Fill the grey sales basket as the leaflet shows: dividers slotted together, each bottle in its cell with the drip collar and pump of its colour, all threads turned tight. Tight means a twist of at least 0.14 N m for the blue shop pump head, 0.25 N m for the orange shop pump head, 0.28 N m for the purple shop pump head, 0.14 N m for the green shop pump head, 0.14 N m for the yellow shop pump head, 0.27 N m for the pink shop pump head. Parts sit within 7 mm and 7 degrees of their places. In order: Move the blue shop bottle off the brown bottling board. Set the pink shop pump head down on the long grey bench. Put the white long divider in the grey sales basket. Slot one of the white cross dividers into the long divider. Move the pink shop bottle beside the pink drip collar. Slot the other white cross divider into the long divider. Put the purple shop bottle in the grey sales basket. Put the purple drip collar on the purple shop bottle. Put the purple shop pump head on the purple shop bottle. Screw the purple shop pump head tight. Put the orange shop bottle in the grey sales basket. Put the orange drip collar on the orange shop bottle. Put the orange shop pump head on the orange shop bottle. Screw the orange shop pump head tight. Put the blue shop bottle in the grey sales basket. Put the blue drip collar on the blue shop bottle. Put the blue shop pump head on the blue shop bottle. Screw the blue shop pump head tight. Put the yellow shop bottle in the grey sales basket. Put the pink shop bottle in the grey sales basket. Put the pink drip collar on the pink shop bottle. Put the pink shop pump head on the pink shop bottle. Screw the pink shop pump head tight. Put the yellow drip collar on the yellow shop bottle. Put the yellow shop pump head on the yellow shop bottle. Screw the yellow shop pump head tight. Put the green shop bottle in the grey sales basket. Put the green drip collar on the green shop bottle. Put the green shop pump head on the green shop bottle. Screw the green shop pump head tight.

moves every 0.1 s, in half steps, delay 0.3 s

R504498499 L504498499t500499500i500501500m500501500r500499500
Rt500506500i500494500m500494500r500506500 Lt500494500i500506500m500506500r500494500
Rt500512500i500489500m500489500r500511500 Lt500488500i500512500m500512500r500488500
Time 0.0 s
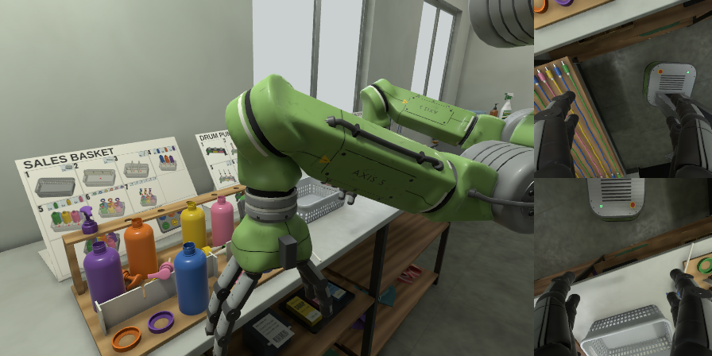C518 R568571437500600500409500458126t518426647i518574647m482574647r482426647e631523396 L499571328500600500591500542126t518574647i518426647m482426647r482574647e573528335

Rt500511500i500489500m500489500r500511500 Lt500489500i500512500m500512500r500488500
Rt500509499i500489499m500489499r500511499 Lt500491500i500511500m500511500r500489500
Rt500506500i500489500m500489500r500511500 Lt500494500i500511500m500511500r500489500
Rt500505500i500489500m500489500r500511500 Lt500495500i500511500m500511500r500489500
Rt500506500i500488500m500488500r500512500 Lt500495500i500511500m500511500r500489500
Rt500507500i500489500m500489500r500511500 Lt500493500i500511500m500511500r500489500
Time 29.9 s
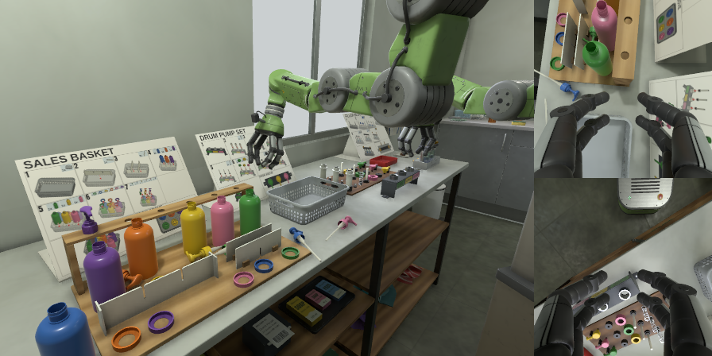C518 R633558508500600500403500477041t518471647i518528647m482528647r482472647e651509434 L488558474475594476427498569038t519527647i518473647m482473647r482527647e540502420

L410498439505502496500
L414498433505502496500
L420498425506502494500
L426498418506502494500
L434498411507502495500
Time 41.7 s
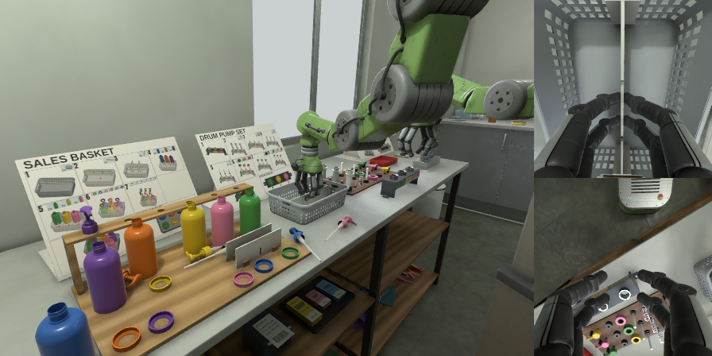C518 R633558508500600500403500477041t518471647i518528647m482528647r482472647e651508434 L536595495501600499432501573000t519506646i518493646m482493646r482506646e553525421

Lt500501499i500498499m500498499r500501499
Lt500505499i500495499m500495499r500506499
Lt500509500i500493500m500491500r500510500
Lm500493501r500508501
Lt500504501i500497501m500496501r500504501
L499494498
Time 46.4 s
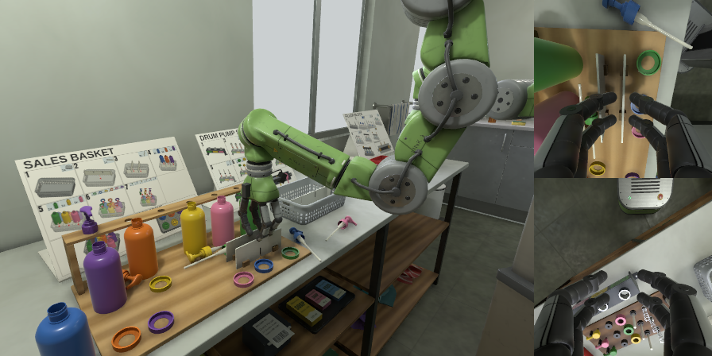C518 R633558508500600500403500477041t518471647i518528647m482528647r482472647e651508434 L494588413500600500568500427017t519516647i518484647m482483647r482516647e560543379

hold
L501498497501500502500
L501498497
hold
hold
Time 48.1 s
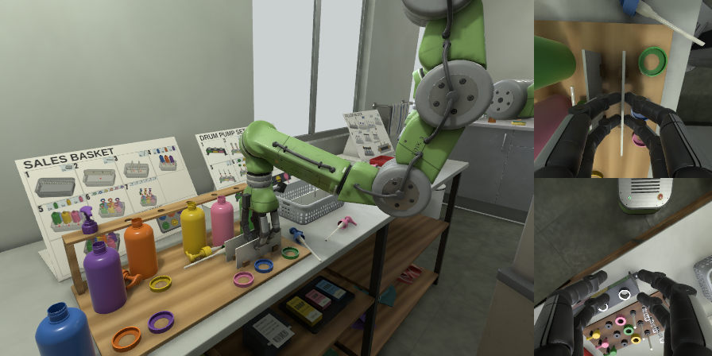C518 R633558508500600500403500477041t518471647i518528647m482528647r482472647e651508434 L494592413500600500568500427000t519508647i518491648m482491648r482508648e561544378

L470422517499514498500t500473482
L453418530499522498500
L443416536500528500500
L443418542500530500500
L444422552500532500500
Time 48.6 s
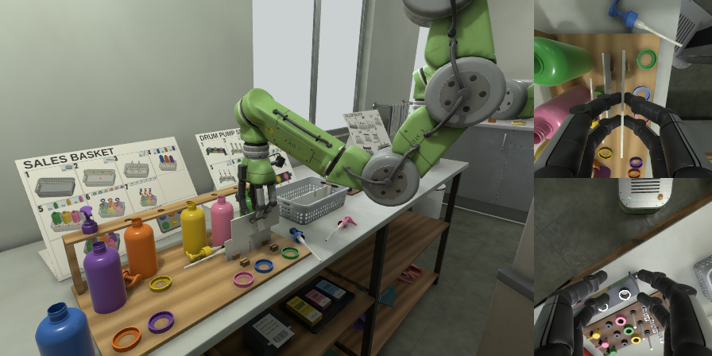C518 R633558508500600500403500477041t518471647i518528647m482528647r482472647e651508434 L489571416500600500563500422000t519506646i518493646m482494646r482506646e551534383

L453432564501534502500
L464446581501534502500
L475464594503534501500
L486480603503532501500
L498492607501530502500
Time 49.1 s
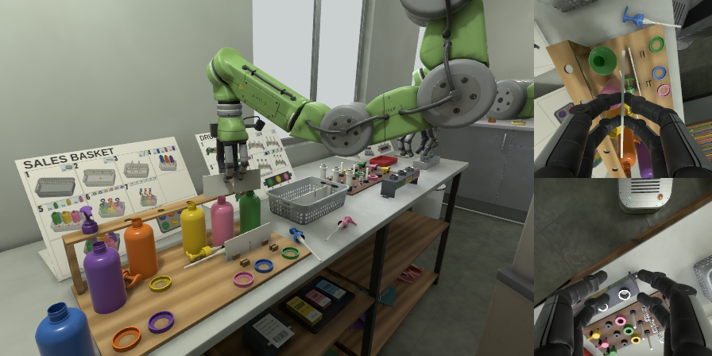C518 R633558508500600500403500477041t518471647i518528647m482528647r482472647e651508434 L475551431500600500537500407000t519506645i518493646m482494646r482506646e534515395

L508496610501532502500
L519498606503532501500
L531498604503530501500
L544498599503530501500
L556498595503530501500
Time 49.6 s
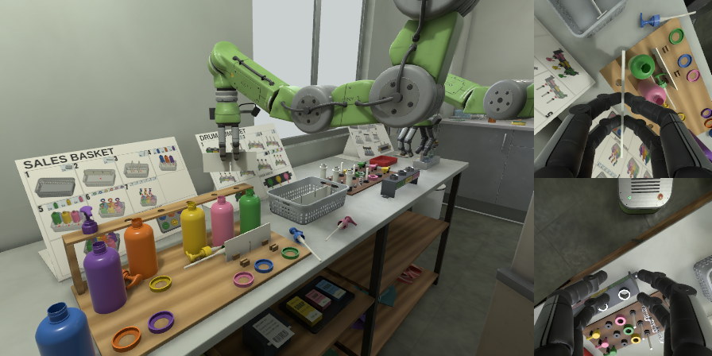C518 R633558508500600500403500477041t518471647i518528647m482528647r482472647e651508434 L473547460500600499507499400000t519506645i518493646m482494646r482506646e526510413

L569500585503530501500
L580500575503530501500
L591500558503532501500
L600498542503532501500
L605508526502530499500
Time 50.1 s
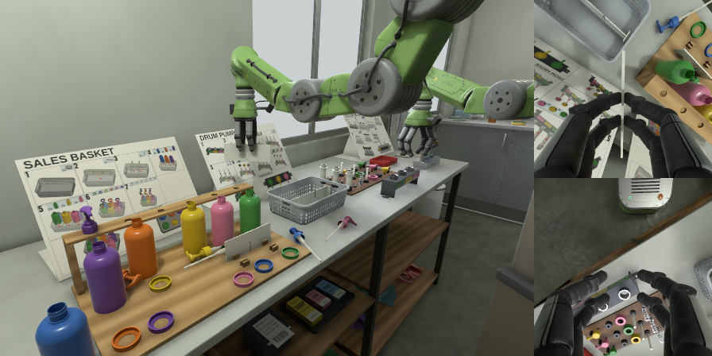C518 R633558508500600500403500477041t518471647i518528647m482528647r482472647e651508434 L487548486500600499478499402000t519505645i518493646m482494646r482506646e530508427

L604524511502532499500
L594546496500534500500
L578568480499534498500
L563580473499532498500
L550582469500528500500
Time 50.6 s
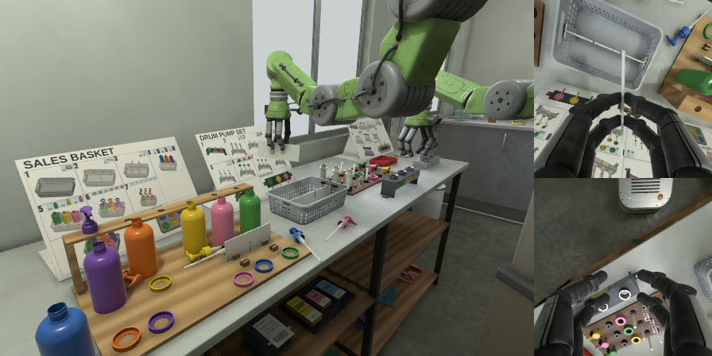C518 R633558508500600500403500477041t518471647i518528647m482528647r482472647e651508434 L511550495499600500452500412000t519505645i518493646m482494646r482506646e541512428

L538572471502522499500
L523554481501512497500
L511530490499506498500
hold
Le504460492
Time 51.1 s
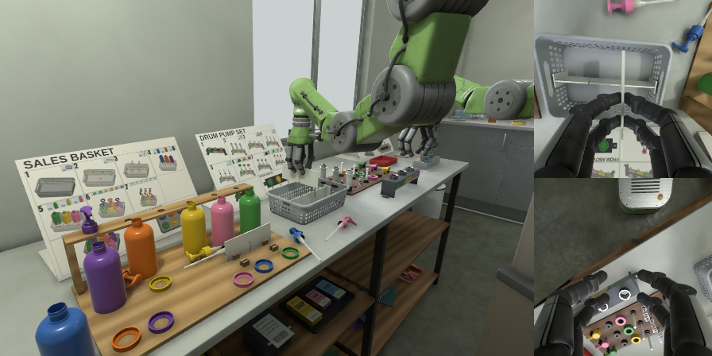C518 R633558508500600500403500477041t518471647i518528647m482528647r482472647e651508434 L528572489500600501429500430000t519505645i518493646m482494646r482506646e551527416

L500498500
Le502456493
Lt500474483i500538471r500462472e504456492
hold
hold
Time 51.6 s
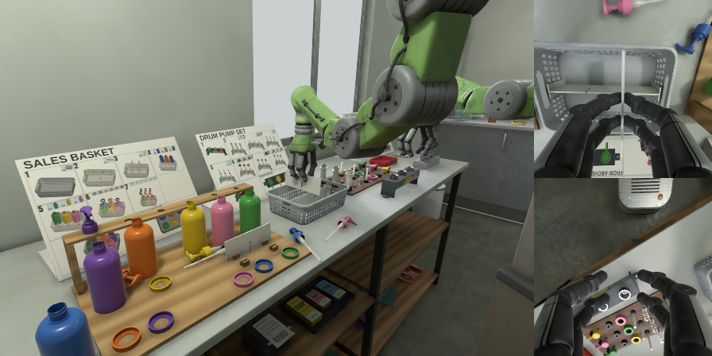C518 R633558508500600500403500477041t518471647i518528647m482528647r482472647e651508434 L529575488500600500428500431000t519505645i518493646m482494646r482506646e551528416

L499508496
L499516496503502501500
L499518496
L501518497
L501518497
L501518497
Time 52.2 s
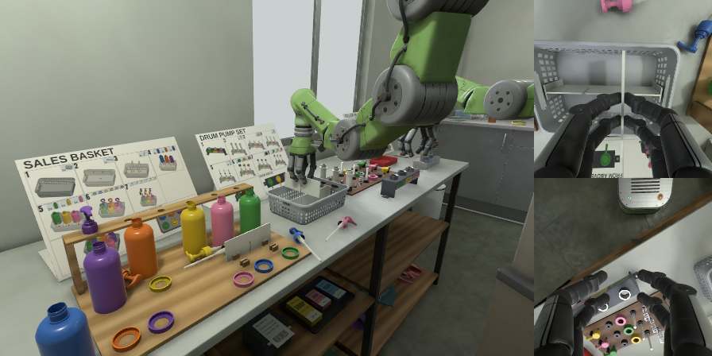C518 R633558508500600500403500477041t518471647i518528647m482528647r482472647e651508434 L529578488500600501427501431000t519506645i518493646m482494646r482506646e552529415

L499516498
L499516498
hold
L501500497
hold
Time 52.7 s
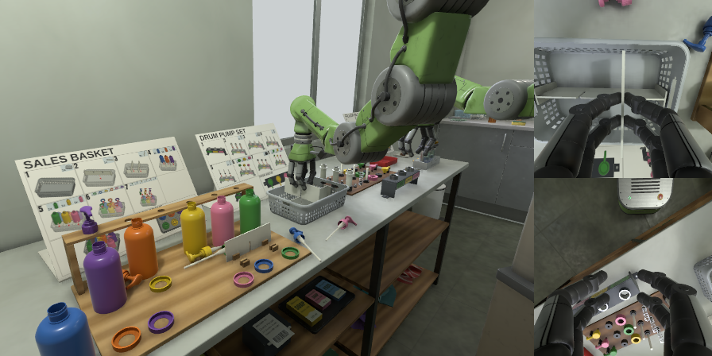C518 R633558508500600500403500477041t518471647i518528647m482528647r482472647e651508434 L528583488500600501427500431000t519506645i518493646m482494646r482506646e552531414

hold
L501510497
L501522497
L499522498
L500518500
L501522497
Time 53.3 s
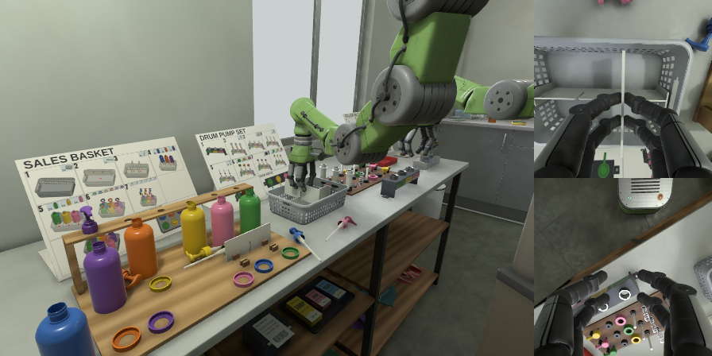C518 R633558508500600500403500477041t518471647i518528647m482528647r482472647e651508434 L529584488500600501427501431000t519506645i518493646m482494646r482506646e552531414

L501526497
L501526497
L501522497
L501514497
hold
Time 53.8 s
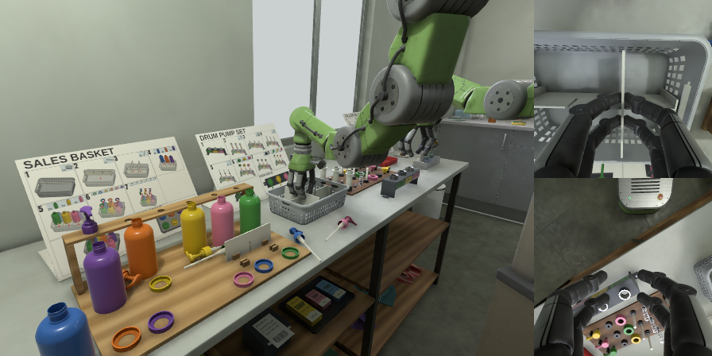C518 R633558508500600500403500477041t518471647i518528647m482528647r482472647e651508434 L529592488500600501427500431000t519506645i518493646m482494646r482506646e552533414

hold
Lt500480488i500530480m500531480r500470481
L499498498t500493497i500511495m500512495r500489495
L499498498500502500500t500501500i500499500m500499500r500501500
Lt500501500m500499500
Lt500502500i500499500m500498500r500501500
Lt500502499i500499499m500498499r500501499
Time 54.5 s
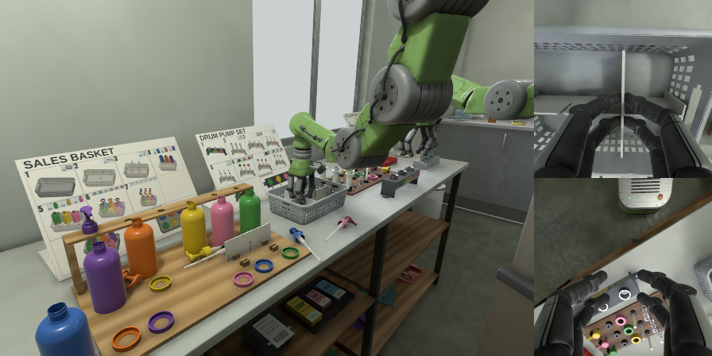C518 R633558508500600500403500477041t518471647i518528647m482528647r482472647e651508434 L528595488500600501427501432000t519506646i518493646m482493647r482507646e552533414

L501500497500502500500t500506499i500495499m500494499r500506499
L501496497t500512500i500488500m500489500r500512500
L501476497500498500500t500516501i500484500m500484500r500517500
L496454495t500518501i500482501m500482501r500518501
L478440480503500501500t500518500i500481500m500481500r500519500
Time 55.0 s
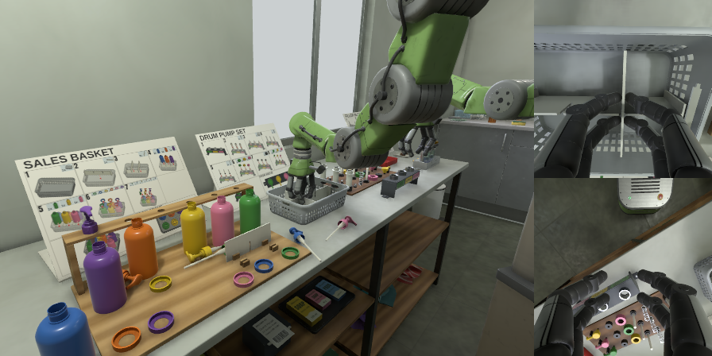C518 R633558508500600500403500477041t518471647i518528647m482528647r482472647e651508434 L528595488500600501426500433004t519510645i518490646m482490646r482510646e552533414

L457436463503502503500t500512500
L443436448503506503500i500492500r500508500
L435440443503506503500
L432444442503506503500
L431448440503508503500
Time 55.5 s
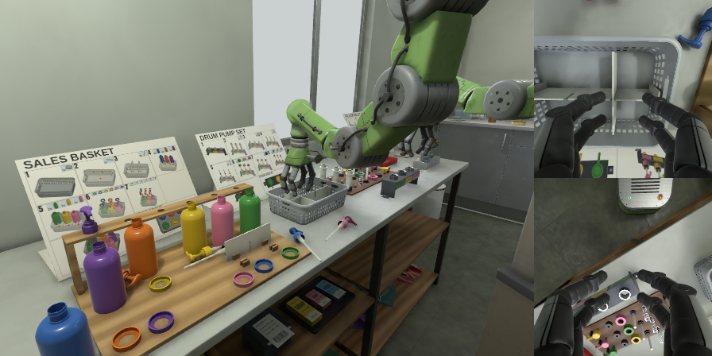C518 R633558508500600500403500477041t518471647i518528647m482528647r482472647e651508434 L524583484499600503426501432053t519535646i518466646m482466647r482534647e551532411

L432454435504508505500
L432462431502506506500
L432470425502506506500
L432478423504508505500
L433486420504508505500
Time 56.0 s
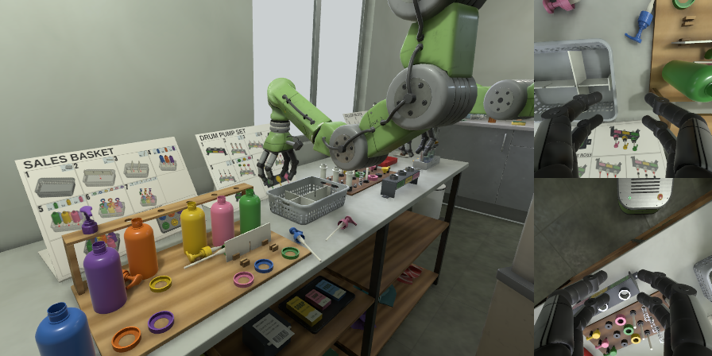C518 R633558508500600500403500477041t518471647i518528647m482528647r482472647e651508434 L503567466496600509421502438058t519537646i518463646m482463647r482537647e547530400

L434494418502508506500
L436498417502506506500
L437498419504506505500
L440498422504506505500
L446500428502506506500
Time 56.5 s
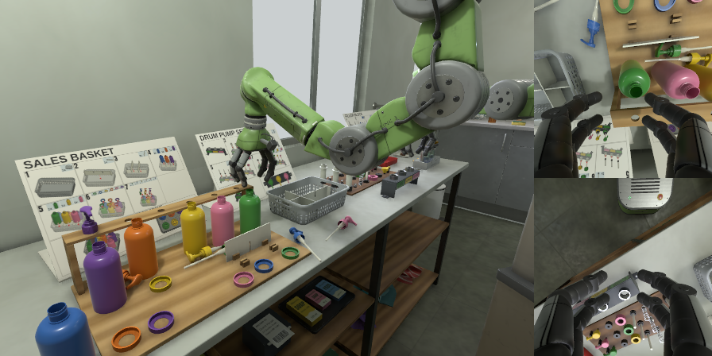C518 R633558508500600500403500477041t518471647i518528647m482528647r482472647e651508434 L485563445493599513417501444058t519537646i518463646m482463647r482537647e545530391

L461508450501504504500
L478514474
L492510490
L501502496
hold
